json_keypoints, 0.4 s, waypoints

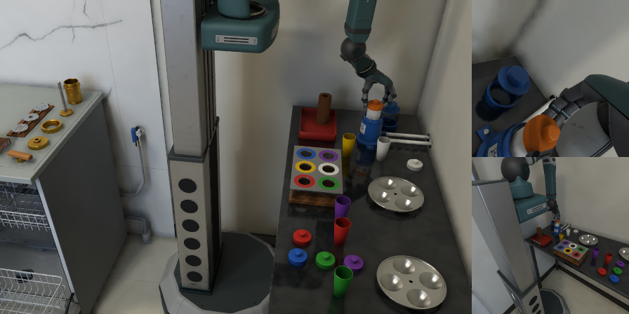R 490 149 1007, 0 0 -100, 96 29 0, 46, tips 16 16 124, 21 77 125, 4 77 125. Camera 242 -1271 1766, -13 80 -58, 99 16 0
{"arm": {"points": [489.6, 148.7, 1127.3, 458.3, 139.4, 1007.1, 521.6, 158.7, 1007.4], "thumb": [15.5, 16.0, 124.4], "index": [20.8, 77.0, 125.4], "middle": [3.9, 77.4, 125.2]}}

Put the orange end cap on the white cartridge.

{"arm": {"points": [489.9, 148.4, 1125.8, 453.8, 137.6, 1005.6, 526.9, 160.0, 1006.0], "thumb": [15.4, 7.7, 124.4], "index": [21.0, 85.1, 125.4], "middle": [3.8, 85.3, 125.2]}}
